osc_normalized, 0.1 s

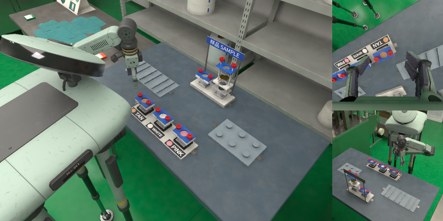R 487 85 205, 0 0 -100, 63 77 0, 90. Base. Camera -110 -538 899, 55 40 -73, 59 -81 0

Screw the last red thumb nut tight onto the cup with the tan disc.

done
